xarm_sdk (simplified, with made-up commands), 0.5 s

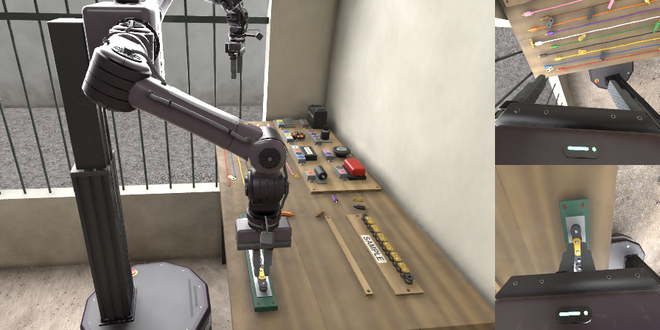R 323 -574 45, 1 -1 -100, -100 8 -1, 10. L 417 294 288, 0 0 -100, -36 -93 0, 110. Base. Camera 159 -1169 596, 19 88 -44, 98 -20 2
right.set_servo_cartesian([323.4, -574.0, 44.8, -179.5, -0.5, -94.8])
right.set_gripper_position(78)
left.set_servo_cartesian([416.5, 294.0, 288.1, 179.8, 0.1, -21.2])
left.set_gripper_position(850)
base.move(0.0, 0.0, 0.0)

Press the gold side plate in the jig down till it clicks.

right.set_servo_cartesian([325.4, -518.5, 69.7, -180.0, 0.1, -90.5])
right.set_gripper_position(140)
left.set_servo_cartesian([418.1, 289.7, 289.4, 180.0, 0.3, -21.2])
base.move(0.3, 0.0, 0.1)
